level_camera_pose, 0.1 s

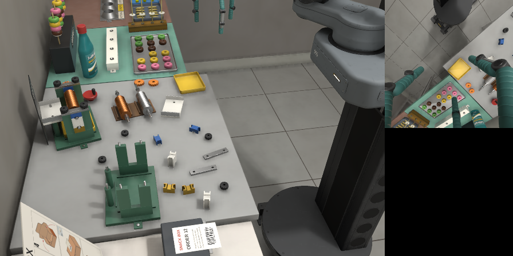R 82 582 1274, 0 100 0, 18 0 -98, 126. Base. Camera 821, 0 64 77, 100 0 0
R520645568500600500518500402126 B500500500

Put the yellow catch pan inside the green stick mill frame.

R519650568500600500533500405086
